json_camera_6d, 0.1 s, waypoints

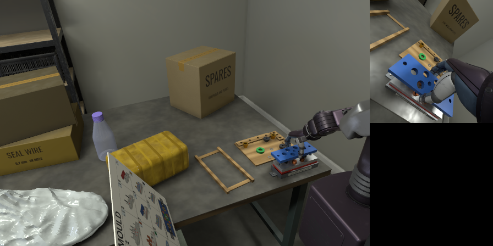R 423 108 1019, 6 85 52, -35 -47 81, 52, tips 13 7 105, 19 71 106, 5 71 105, -9 35 48, -18 35 43. Base. Camera 741, -7 -85 -52
{"arm": {"position": [0.423, 0.108, 1.019], "rotation": [-0.936, 0.231, -0.265, -0.345, -0.467, 0.814], "gripper": 0.052, "thumb": [0.013, 0.007, 0.105], "index": [0.019, 0.071, 0.106], "middle": [0.005, 0.071, 0.105], "ring": [-0.009, 0.035, 0.048], "little": [-0.018, 0.035, 0.043]}, "base": [0.000, 0.000, 0.000]}

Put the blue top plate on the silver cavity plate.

{"arm": {"position": [0.437, 0.109, 1.024], "rotation": [-0.939, 0.234, -0.254, -0.337, -0.468, 0.817], "gripper": 0.037, "thumb": [0.015, 0.045, 0.095], "index": [0.018, 0.050, 0.103], "middle": [0.004, 0.050, 0.100], "ring": [-0.009, 0.035, 0.047], "little": [-0.018, 0.035, 0.043]}, "base": [0.000, 0.000, -0.001]}
